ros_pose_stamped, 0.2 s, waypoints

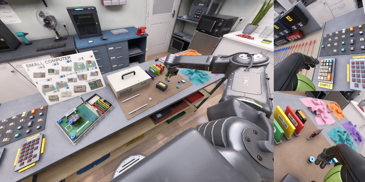R 482 -531 99, -1 0 -100, 41 -91 0, 36, tips 15 22 124, 24 72 125, 6 72 125, -10 40 66, -21 40 59. L 349 469 220, 0 0 -100, -82 -57 1, 96, tips 15 12 123, 21 -106 124, 4 -106 125, -13 -107 122, -28 -104 102. Base. Head -28 48. Camera 91 -37 575, 59 -32 -74, -47 -88 0
right_pose: {position: {x: 0.4823, y: -0.5306, z: 0.0995}, orientation: {x: -0.978, y: -0.209, z: 0.004, w: 0.001}}
right_gripper: {position: 0.0356}
right_thumb: {thumb_x: 0.0150, thumb_y: 0.0217, thumb_z: 0.1242}
right_index: {index_x: 0.0239, index_y: 0.0724, index_z: 0.1252}
right_middle: {middle_x: 0.0060, middle_y: 0.0722, middle_z: 0.1254}
right_ring: {ring_x: -0.0099, ring_y: 0.0402, ring_z: 0.0657}
right_little: {little_x: -0.0210, little_y: 0.0396, little_z: 0.0590}
left_pose: {position: {x: 0.3488, y: 0.4688, z: 0.2197}, orientation: {x: 0.885, y: -0.465, z: -0.001, w: 0.002}}
left_gripper: {position: 0.0960}
left_thumb: {thumb_x: 0.0151, thumb_y: 0.0120, thumb_z: 0.1231}
left_index: {index_x: 0.0211, index_y: -0.1057, index_z: 0.1242}
left_middle: {middle_x: 0.0040, middle_y: -0.1062, middle_z: 0.1253}
left_ring: {ring_x: -0.0125, ring_y: -0.1069, ring_z: 0.1215}
left_little: {little_x: -0.0281, little_y: -0.1044, little_z: 0.1022}
base: {forward: 0.0000, left: 0.0000, turn_left: 0.000}
head: {pan: -0.490, tilt: 0.837}

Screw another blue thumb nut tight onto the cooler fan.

right_pose: {position: {x: 0.4856, y: -0.5522, z: 0.0943}, orientation: {x: -0.958, y: -0.285, z: -0.001, w: 0.001}}
right_gripper: {position: 0.0352}
right_thumb: {thumb_x: 0.0151, thumb_y: 0.0216, thumb_z: 0.1242}
right_index: {index_x: 0.0239, index_y: 0.0718, index_z: 0.1251}
right_middle: {middle_x: 0.0060, middle_y: 0.0722, middle_z: 0.1253}
right_ring: {ring_x: -0.0100, ring_y: 0.0401, ring_z: 0.0655}
right_little: {little_x: -0.0215, little_y: 0.0396, little_z: 0.0584}
left_pose: {position: {x: 0.3490, y: 0.4688, z: 0.2197}, orientation: {x: 0.885, y: -0.465, z: -0.001, w: 0.003}}
base: {forward: 0.0000, left: -0.0001, turn_left: 0.000}
